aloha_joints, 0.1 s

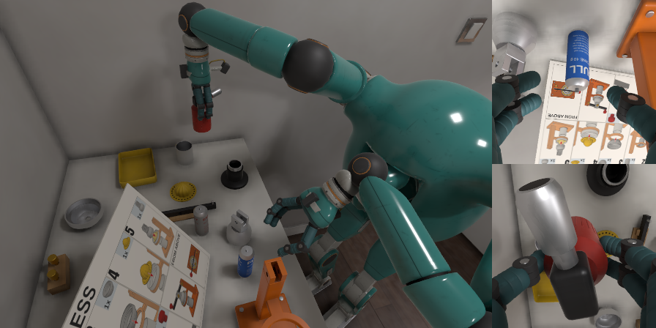R joints 142 10 107 99 -116 -91 -155, 440 -429 235, 0 1 -100, 21 98 1, 44, tips 0 -30 145, 12 30 146, -12 31 146. L joints 96 38 -62 130 -136 99 172, 458 -31 133, 63 -23 -74, 35 94 0, 61, tips 0 40 145, 12 -39 147, -12 -39 146. Torso joints 418. Camera 734 198 666, -44 -59 -68, -83 55 6
[1.669, 0.655, -1.081, 2.262, -2.378, 1.725, 3.004, 0.49, 0.000, 0.040, 0.145, 0.012, -0.039, 0.147, -0.012, -0.039, 0.146, 2.471, 0.175, 1.861, 1.729, -2.018, -1.592, -2.709, 0.35, 0.000, -0.030, 0.145, 0.012, 0.030, 0.146, -0.012, 0.031, 0.146, 0.418]

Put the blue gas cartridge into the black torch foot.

[1.657, 0.672, -1.076, 2.280, -2.372, 1.727, 3.005, 0.49, 0.000, 0.040, 0.145, 0.012, -0.038, 0.147, -0.012, -0.039, 0.146, 2.471, 0.175, 1.860, 1.729, -2.019, -1.592, -2.709, 0.23, 0.000, 0.000, 0.133, 0.012, 0.006, 0.138, -0.012, 0.005, 0.138, 0.419]
